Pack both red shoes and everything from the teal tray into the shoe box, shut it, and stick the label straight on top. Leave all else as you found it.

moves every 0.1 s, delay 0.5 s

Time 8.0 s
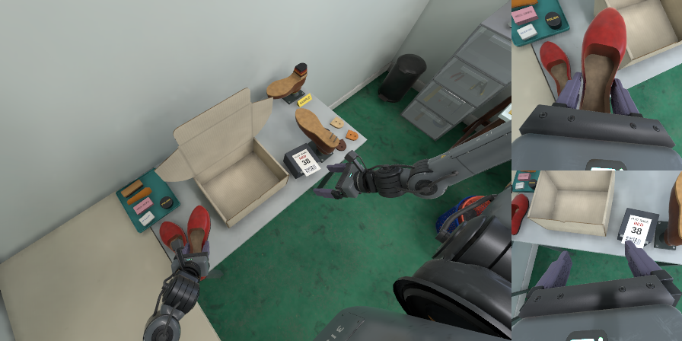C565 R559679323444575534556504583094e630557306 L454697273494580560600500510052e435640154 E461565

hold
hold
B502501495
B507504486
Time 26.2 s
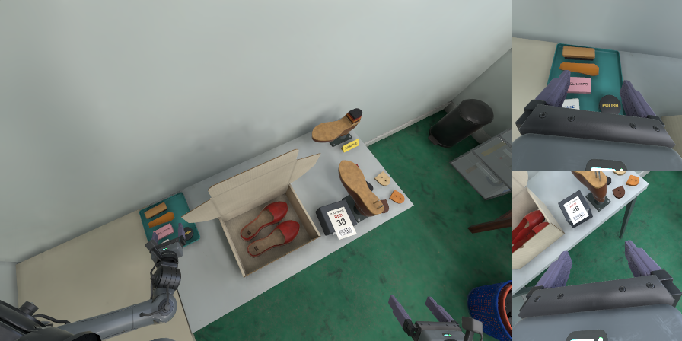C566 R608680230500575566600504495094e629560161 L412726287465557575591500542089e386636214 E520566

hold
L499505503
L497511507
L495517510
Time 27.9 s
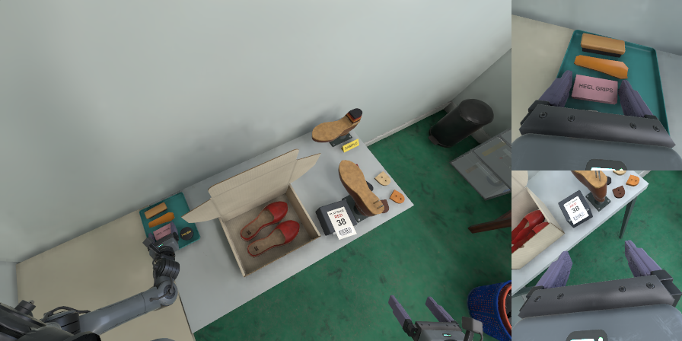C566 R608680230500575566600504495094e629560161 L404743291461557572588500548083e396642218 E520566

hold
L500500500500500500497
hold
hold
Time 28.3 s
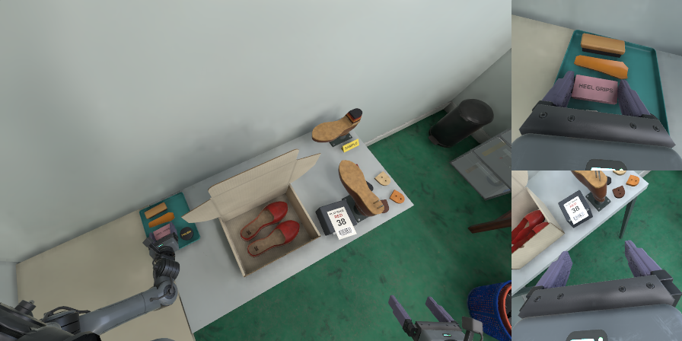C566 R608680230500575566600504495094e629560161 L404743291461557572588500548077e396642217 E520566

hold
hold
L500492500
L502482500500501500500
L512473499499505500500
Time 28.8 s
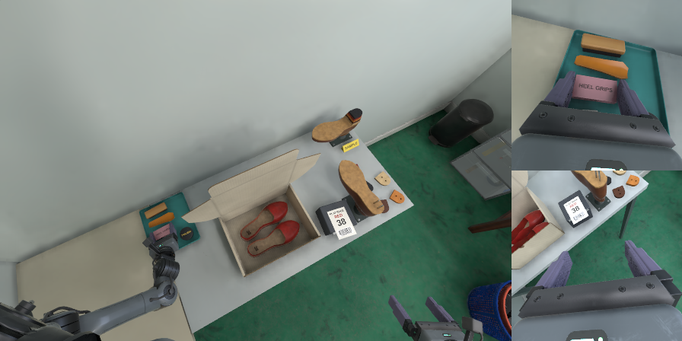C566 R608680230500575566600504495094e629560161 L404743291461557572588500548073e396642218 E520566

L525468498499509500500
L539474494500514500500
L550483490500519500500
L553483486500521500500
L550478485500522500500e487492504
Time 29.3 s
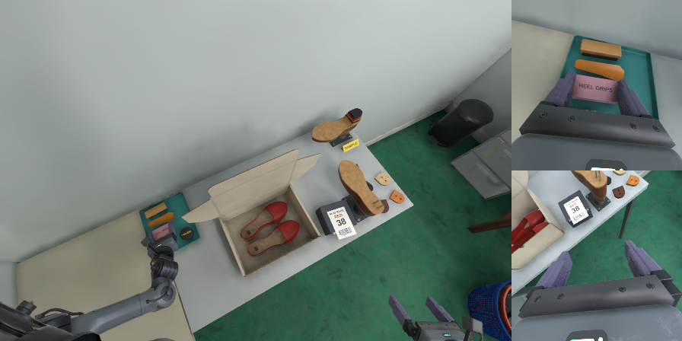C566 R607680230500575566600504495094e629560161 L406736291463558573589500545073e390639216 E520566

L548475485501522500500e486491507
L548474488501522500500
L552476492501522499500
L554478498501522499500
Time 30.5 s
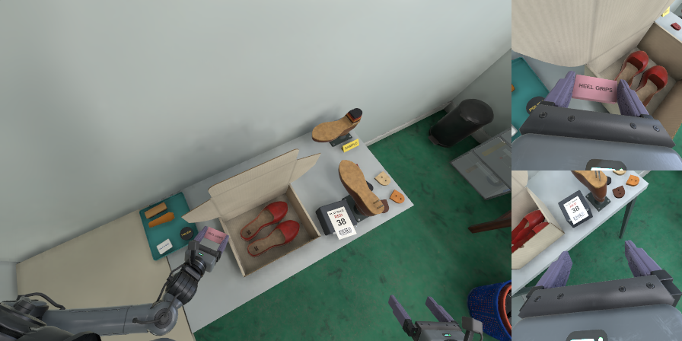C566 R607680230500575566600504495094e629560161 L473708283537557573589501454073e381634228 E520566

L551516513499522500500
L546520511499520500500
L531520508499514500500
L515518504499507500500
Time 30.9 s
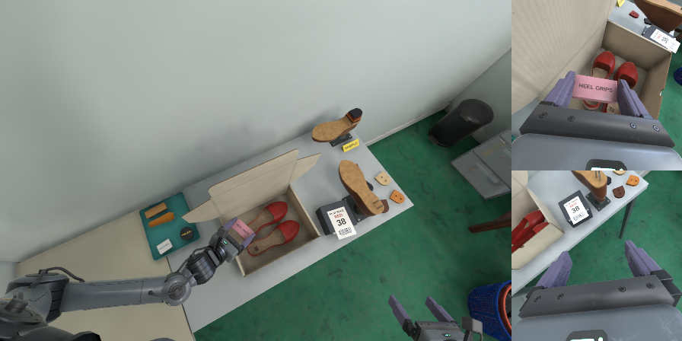C566 R607680230500575566600504495094e629560161 L495708287557557559572501430073e386637238 E520566

L504511501499503501500
hold
hold
hold
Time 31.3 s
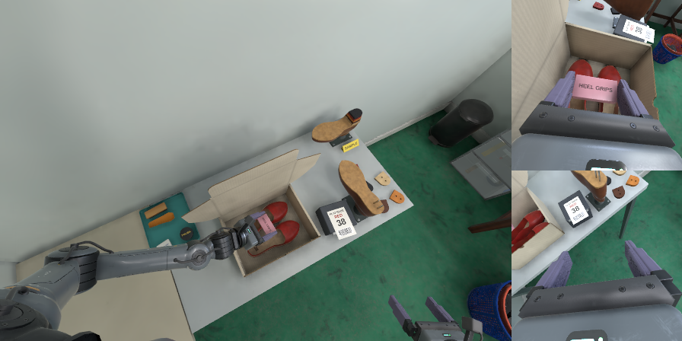C566 R608680230500575566600504495094e629560160 L517716292573557538546501411073e400641253 E520566

L500507501
L500515501
L501521500
L501524499
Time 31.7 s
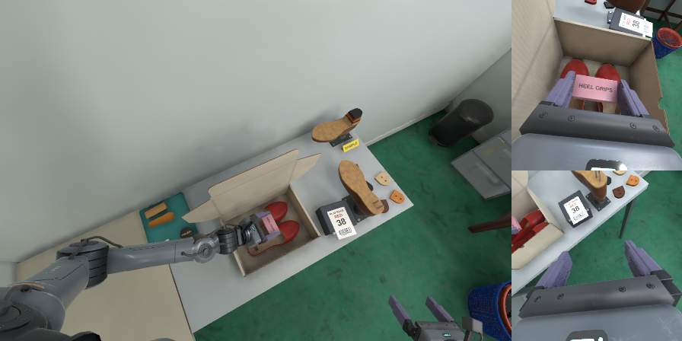C566 R607680230500575566600504495094e629560161 L518719292574558535543500410073e402641254 E520566

L500521499
L499515500
L499510501
L500506500500500500508
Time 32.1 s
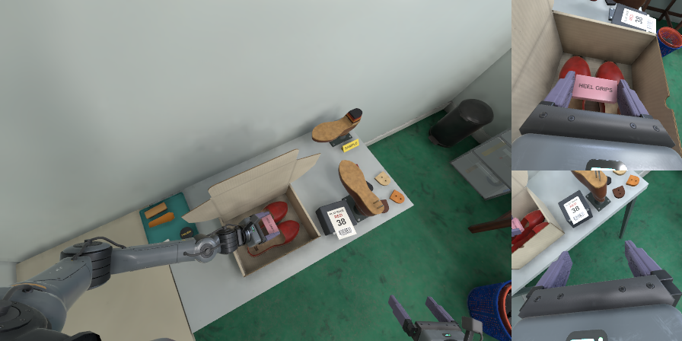C566 R607680230500575566600504495094e629560161 L518725292574558535543500410073e405643254 E520566

hold
hold
hold
hold
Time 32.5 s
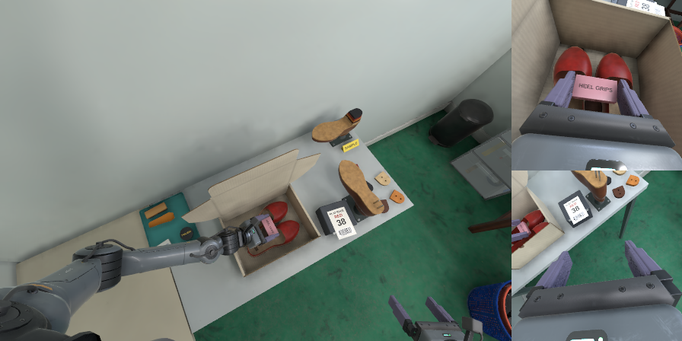C566 R607680230500575566600504495094e629560161 L518732292574558535543500410073e410645253 E520566

hold
hold
hold
L500492500
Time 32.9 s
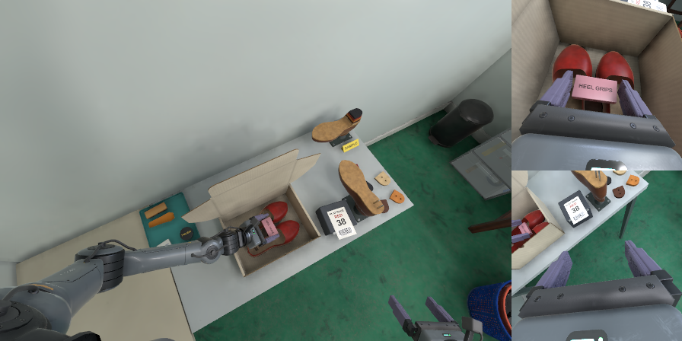C566 R608680230500575566600504495094e629560161 L518733292574558535543500410081e410645253 E520566

L498482500500499500497
L486473497500494500500
L475467493500487499500
L463472489501482499500
L456479488501479499500
L453485488501477500497
L451488489501477500500
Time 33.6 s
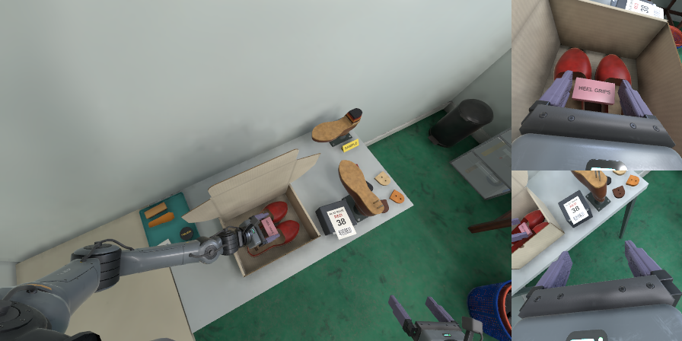C566 R608680230500575566600504495094e629560161 L517727292573558537545500411081e404643252 E520566

L450490490501477500500
L448492492501476500497
L446495495500476500500
L443500498499477500497
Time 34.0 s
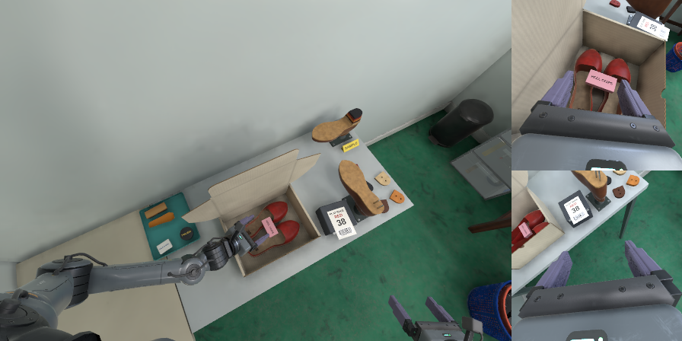C566 R607680230500575566600504495094e629560161 L500716287561557556568500426075e391640240 E520566

L442505500500477501500
L443510500500477501500
L447513496499476500500
L450513492500476500500
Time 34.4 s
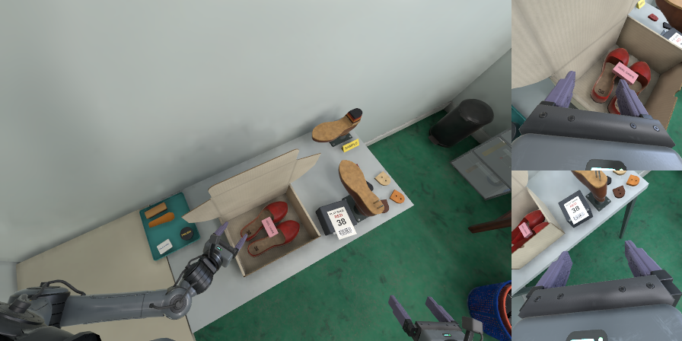C566 R607680230500575566600504495094e629560161 L481712284541557572587500450072e386638229 E520566

L453513488500477501500
L455512486500477501497e513503473
L456512485500477500500e519502462
L456513483500477500500e522501462
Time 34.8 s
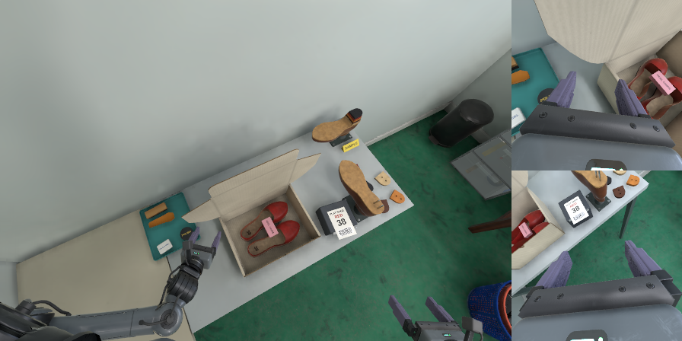C566 R608680230500575566600504495094e629560161 L456713284514558580598500483069e383635220 E520566

L456515483501477501500e525502467
L459516486501479501500e524504479
L470516490500485500500
L482513496500491500500
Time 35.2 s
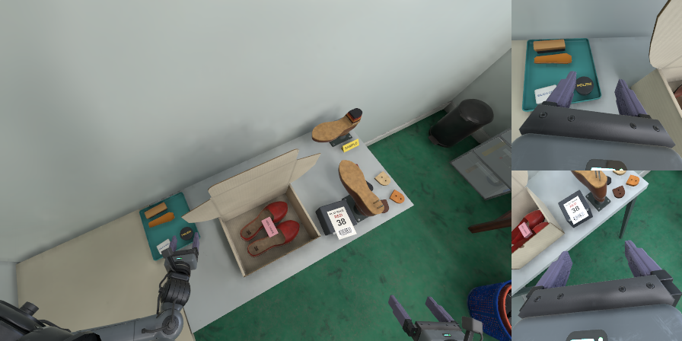C566 R607680230500575566600504495094e629560161 L432719279482558579597500522069e389636206 E520566

L492507499
L498502500
hold
hold
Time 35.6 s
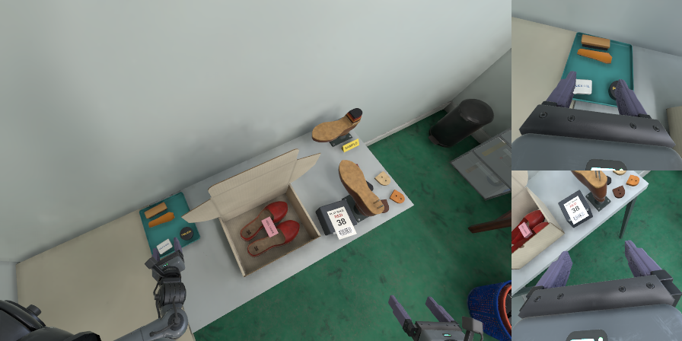C566 R608680230500575566600504495094e629559161 L415725273459557571587500550069e397637196 E520566

hold
hold
L498505504
L496512507
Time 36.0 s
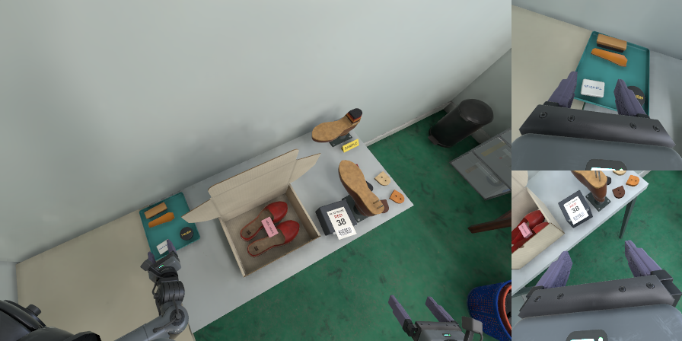C566 R608680230500575566600504495094e629560161 L410729272453557568582500557066e399638196 E520566

L494517510500501500500
L493521510499502500500
L494522508
L498520504500500500497
L500514500
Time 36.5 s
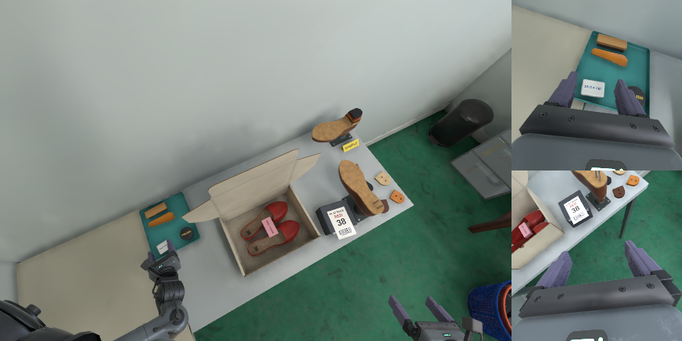C566 R607680230500575566600504495094e629560161 L409731273453557568582500557066e400639198 E520566

L500508499
L499504500
L500501500500500500497
hold
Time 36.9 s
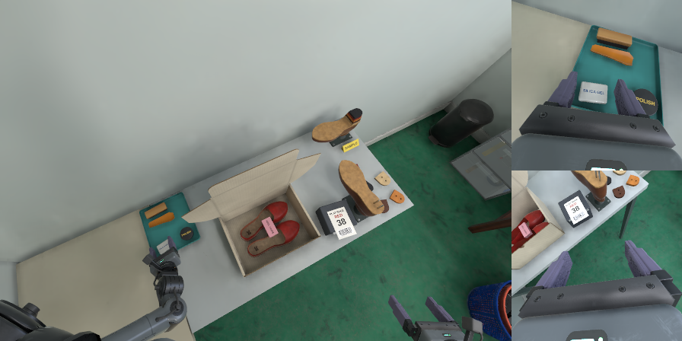C566 R607680230500575566600504495094e629560161 L407739277454557568583500555066e402641202 E520566

L500500500500500500497
hold
L500500500500500500497
hold
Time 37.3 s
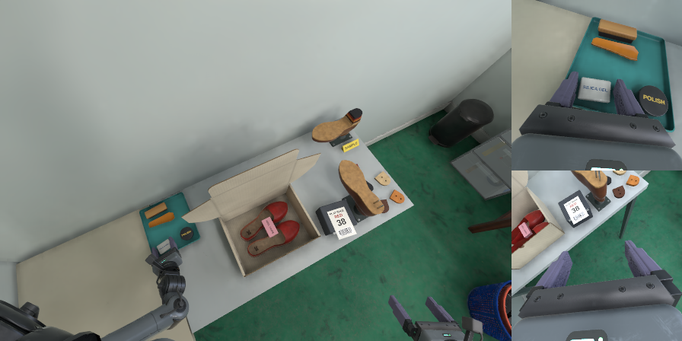C566 R607680230500575566600504495094e629560161 L407743277454557568583500555060e405643203 E520566

L500499500500500500497
hold
L500499500
L500492500
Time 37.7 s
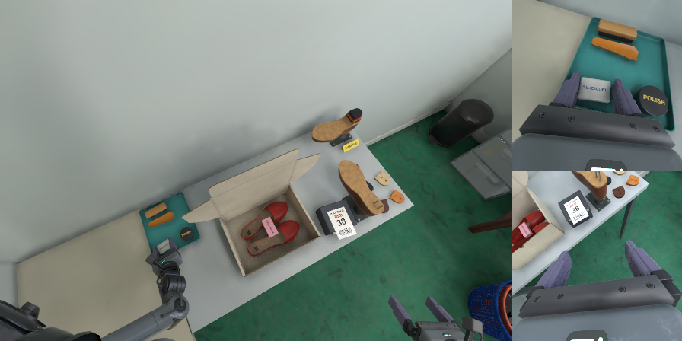C566 R608680230500575566600504495094e629560161 L407743277454557568583500555055e405643203 E520566

L502481500500501500500
L509467500499505500500
L519457500500510500500
L533458501500516500500
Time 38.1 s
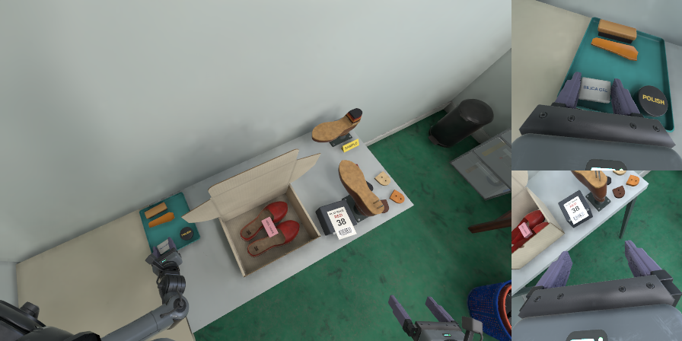C566 R608680230500575566600504495094e629560161 L407743277454557568583500555054e405643203 E520566

L545464502500521500500
L552470504501523500500
L554475506501524500500
L556480509500524500500
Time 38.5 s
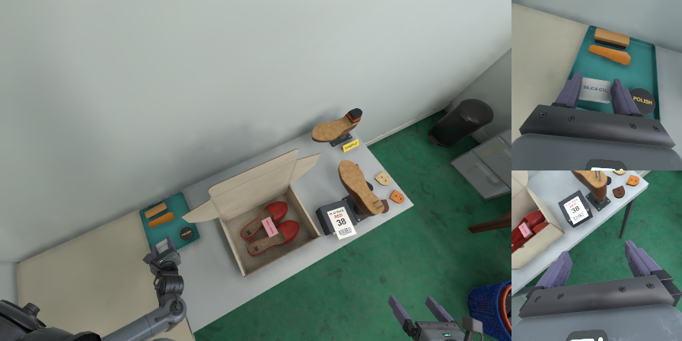C566 R608680230500575566600504495094e629560161 L410732277458558570586501551054e395637199 E520566

L558485511501524500500
L560489512501524499500
L560493512500524499500
L560496514500523500500
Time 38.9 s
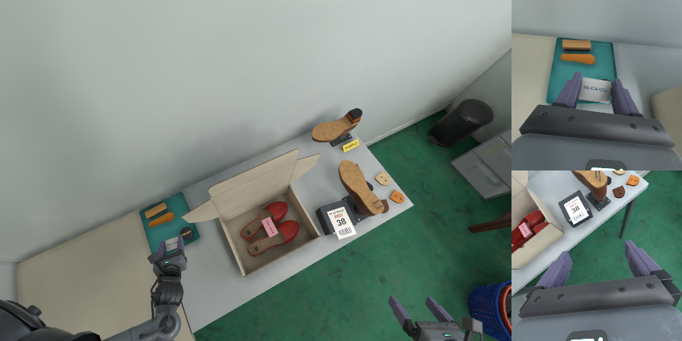C566 R608680230500575566600504495094e629560161 L430717277482558580598501522054e387633201 E520566

L559498514500523500500
L559500514500523499500
L558502515500523500500
L558503515500523500500
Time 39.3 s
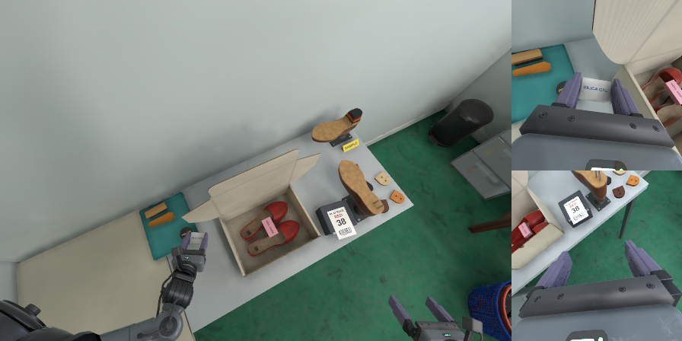C566 R608680230500575566600504495094e629560161 L456710282512557581599500485054e386635209 E520566

L559504514499523499500
L558506514499522500500
L557508514499523500500
L556511514499523500500
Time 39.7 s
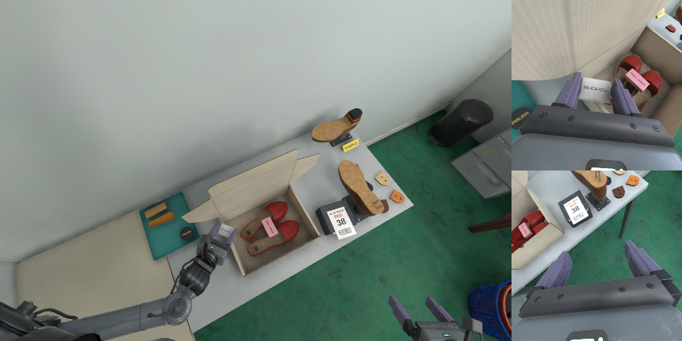C566 R607680230500575566600504495094e629560161 L479709287536557574590500456054e388638219 E520566

L551515513499521500500
L535516509499515500500
L518515504499508500500
L506511500
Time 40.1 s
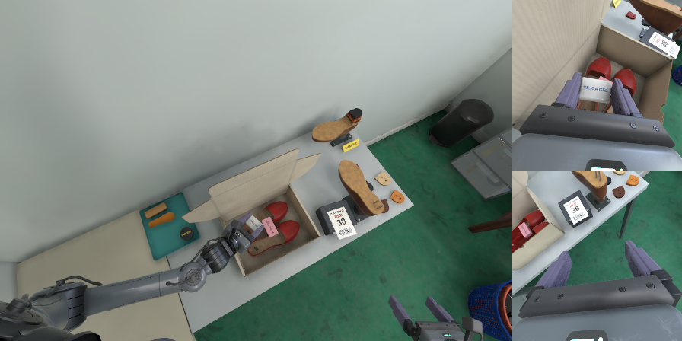C566 R607680230500575566600504495094e629560160 L509711293561557555567501426054e399644239 E520566

L501504500
hold
hold
L500507501
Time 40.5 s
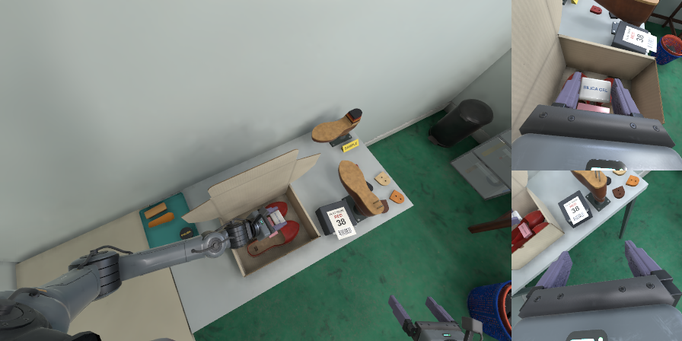C566 R608680230500575566600504495094e629560160 L527718298573557537545500411054e411646251 E520566

L500515501500501500500
L500521500
L500524499
L500521499
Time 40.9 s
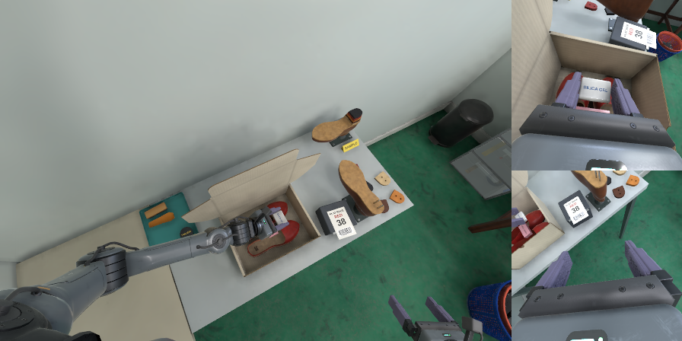C566 R607680230500575566600504495094e629560161 L528719298574557536544500410054e412646251 E520566

L500515500e508501505
L500509501e505500505
L499506501500499500508e504500502
Le502500500
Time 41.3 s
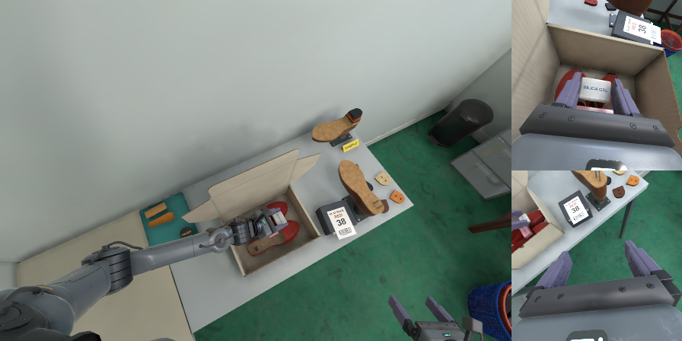C566 R608680230500575566600504495094e629560161 L528725298574557535543500410054e415647251 E520566

hold
hold
hold
hold
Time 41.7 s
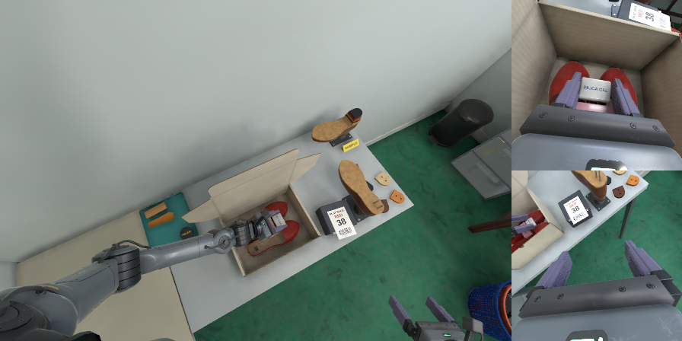C566 R607680230500575566600504495094e629559161 L528732298574557535543500410054e420647252 E520566

hold
hold
L500492500
L498482499
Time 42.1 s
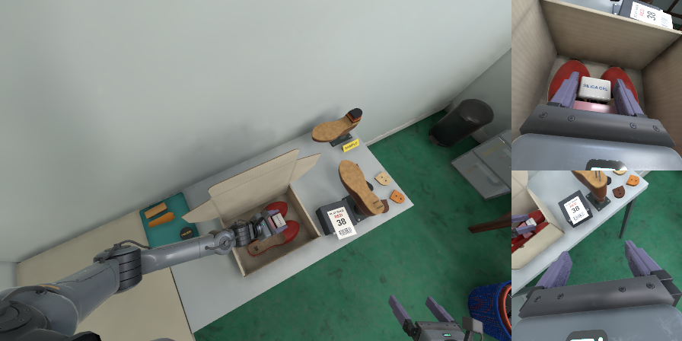C566 R608680230500575566600504495094e629559161 L528733298574557536544500410062e420647252 E520566

L486473496
L472469491500500501497
L459474487
L453482485
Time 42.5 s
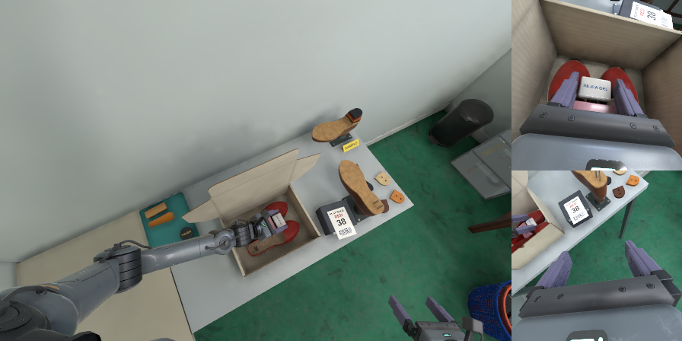C566 R608680230500575566600504495094e629559161 L528732298574557536544500410062e419647252 E520566

L449487484
L448490483
L448492483500500500500
L448494483500500500497
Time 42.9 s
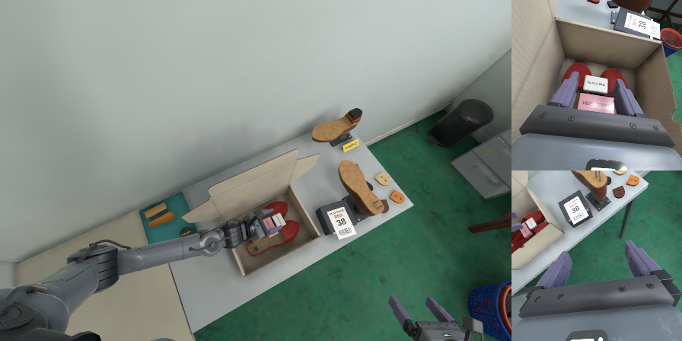C566 R607680230500575566600504495094e629559161 L519721295573558536544500410062e407644252 E520566

L447496484499500500500
L447499484499500501500
L446502487
L446505492500500501497
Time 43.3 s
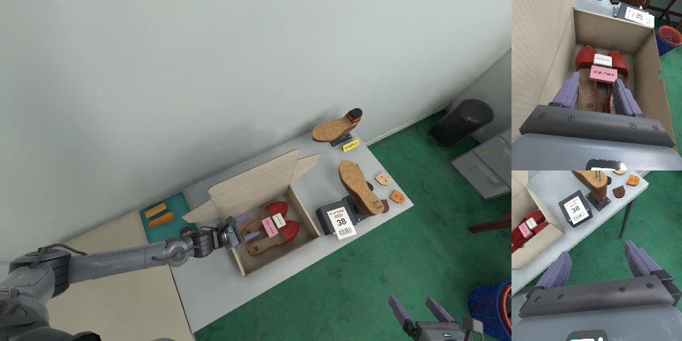C566 R607680230500575566600504495094e629559161 L493715287573558536544500410059e382631248 E520566

L446507499499499502500
L446509506499499503500
L448511513498500503500
L449512519498500503497
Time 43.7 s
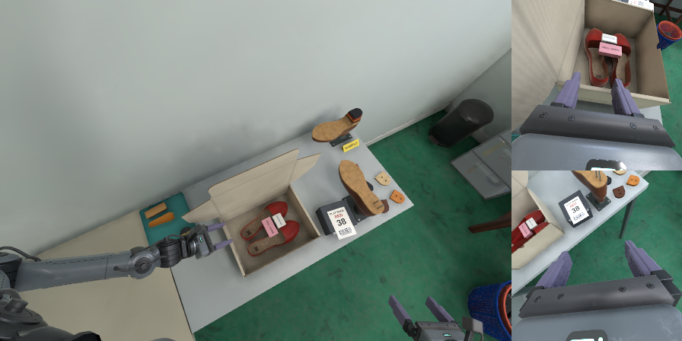C566 R608680230500575566600504495094e629559161 L469714281572560535544500410056e368618247 E520566

L450511523499499503500
L451510525498499504500
L452510526498499504500
L452508528498499504500
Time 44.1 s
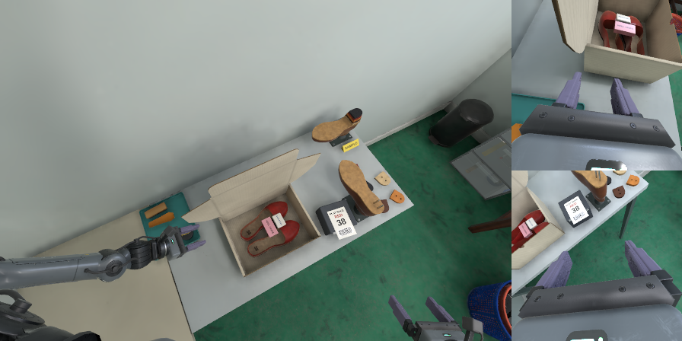C566 R607680230500575566600504495094e629559161 L445718283570563534544500410053e361607248 E520566

L451506527498499505500
L450504527498498505500
L450501525497497505500
L453500522496496506500
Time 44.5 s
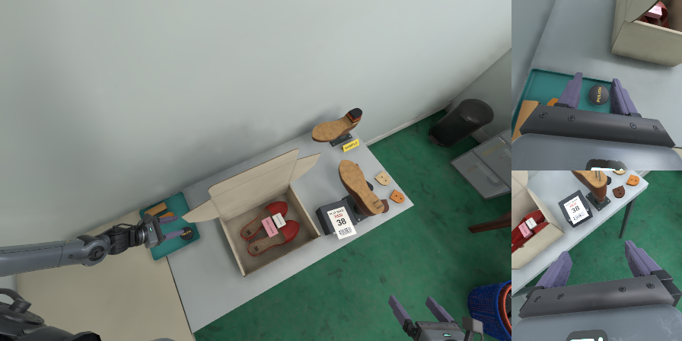C566 R607680230500575566600504495094e629559161 L423722295566567533545500411050e360603251 E520566

L468505517498497505500
L485510509499498503500
L497508502
hold
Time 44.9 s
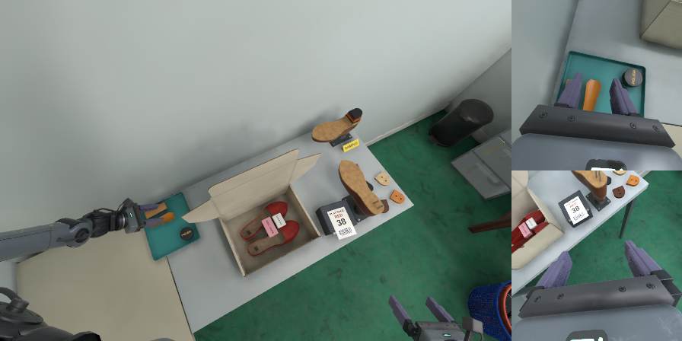C566 R608680230500575566600504495094e629559161 L401724307560573532548500412050e360601254 E520566

hold
L500500500
L501502500
L503506502
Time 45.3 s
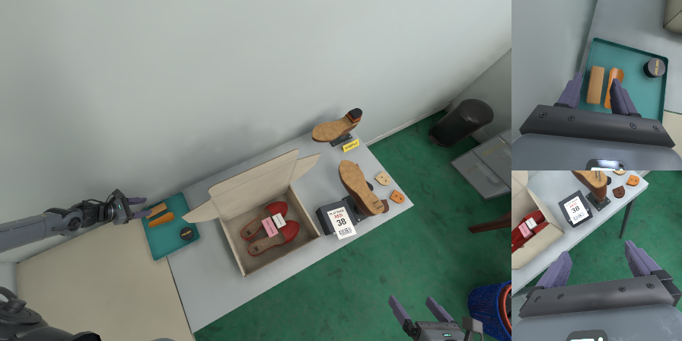C566 R608680230500575566600504495094e629559161 L392726312555577533551500414050e360602255 E520566

L506511503
L508517503
L509522503
L508521503
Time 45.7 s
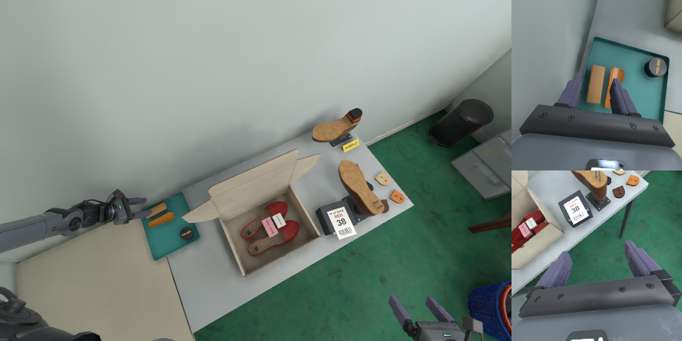C566 R607680230500575566600504495094e629559161 L392727312555577533551500414050e361603255 E520566

L504518502500500500497
L500514500
L500508500
L500503500
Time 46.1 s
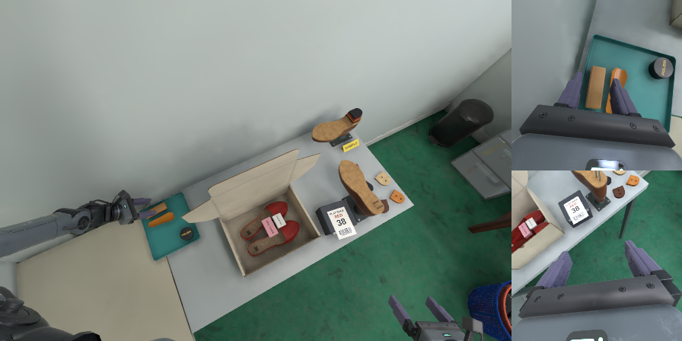C566 R607680230500575566600504495094e629559161 L395733313555577533551500414050e364607256 E520566

L499501500500500500497
hold
L500500500500500500497
hold
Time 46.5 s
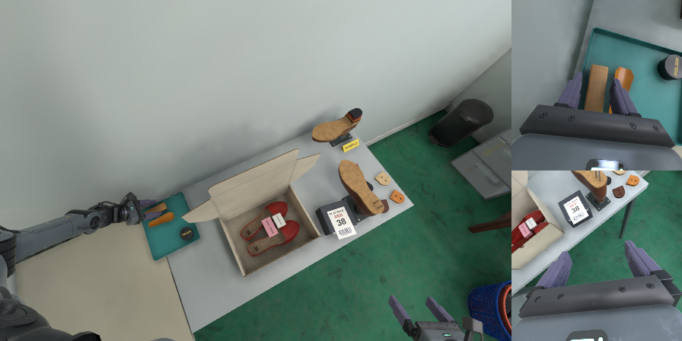C566 R608680230500575566600504495094e629559161 L397740313555577533551500414047e370616256 E520566

L500500500500500500497
hold
L500500500500500500497
hold
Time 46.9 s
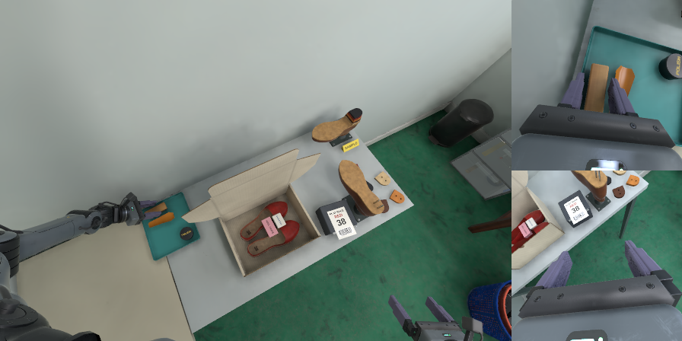C566 R608680230500575566600504495094e629559161 L396741313555577533551500414041e370617256 E520566

L500500500500500500497
hold
L500500500500500500497
hold
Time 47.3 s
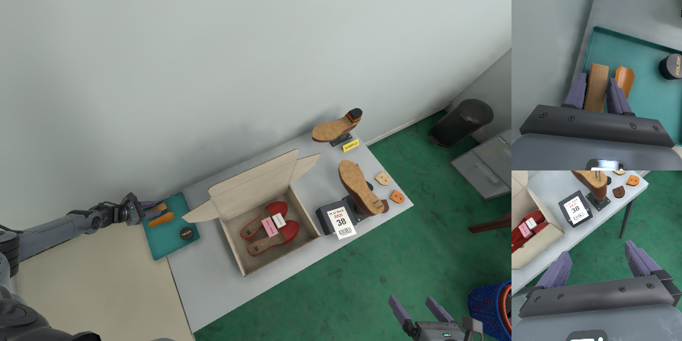C566 R608680230500575566600504495094e629559161 L396741313555577532551500414035e370617256 E520566

hold
L500491500
L502482499
L508473494
L520469487500499499500
L532475479501498499500
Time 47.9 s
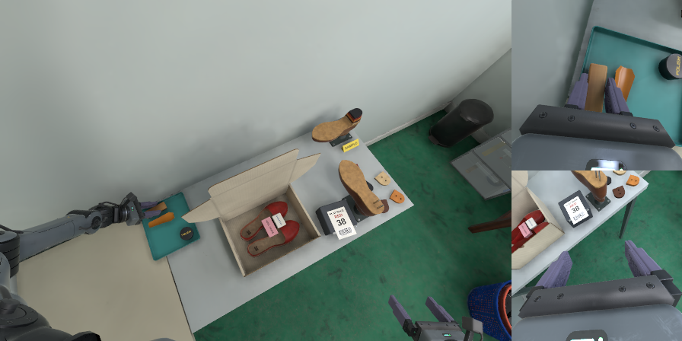C566 R608680230500575566600504495094e629559161 L396741313555577532551500414032e370617256 E520566

L541484474501496499500
L544487471500493499500
L542485471500491499500
L540482472500490500500
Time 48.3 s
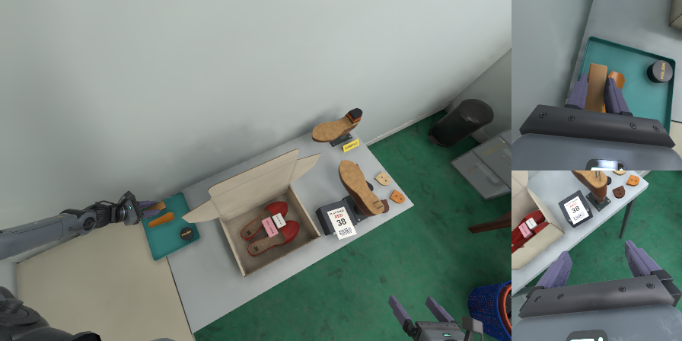C566 R607680230500575566600504495094e629559161 L401730310555577533551500414032e362605255 E520566

L539480472500489500500e496499488
L539479473499487500500
L540479474499486501500
L542479479500486500500
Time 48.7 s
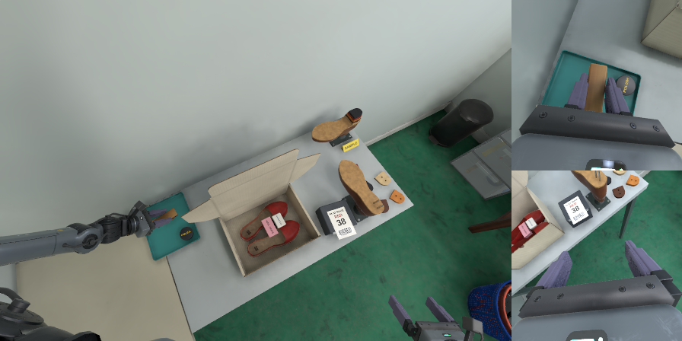C566 R608680230500575566600504495094e629559161 L419723298552576539560500420032e359600252 E520566

L543481482500484500500
L545486492501482500500
L549492502501480499500
L550499510501479499500
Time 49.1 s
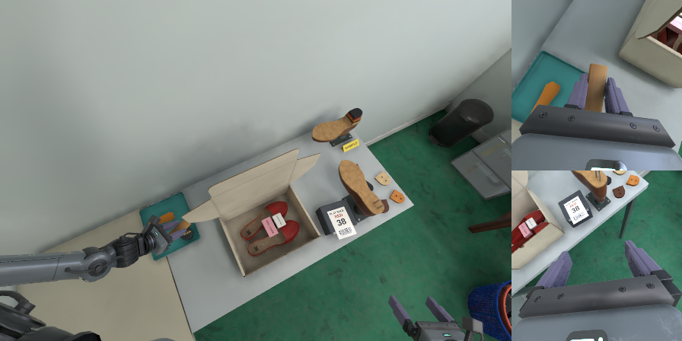C566 R607680230500575566600504495094e629559161 L436713286543577548574500433032e358602247 E520566

L549503513501478500500
L549505512501478500500
L550506510500478500500
L550507508500478501500
